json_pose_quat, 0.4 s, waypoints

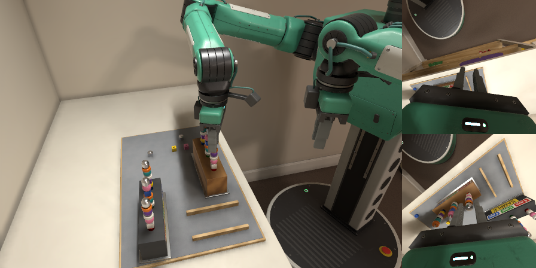R 588 -92 164, 1 0 -100, 69 72 1, 26. L 453 104 240, 1 -1 -100, 71 71 0, 20. Camera 906 372 587, -42 -70 -57, -84 54 -3
{"right": {"position": [0.588, -0.092, 0.164], "rotation": [0.004, 0.373, 0.928, 0.002], "gripper": 0.026}, "left": {"position": [0.453, 0.104, 0.240], "rotation": [0.005, 0.383, 0.924, -0.002], "gripper": 0.020}}

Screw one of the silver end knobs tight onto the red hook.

{"right": {"position": [0.588, -0.091, 0.163], "rotation": [0.004, -0.019, 1.000, 0.000]}, "left": {"rotation": [0.006, 0.386, 0.922, -0.005]}}
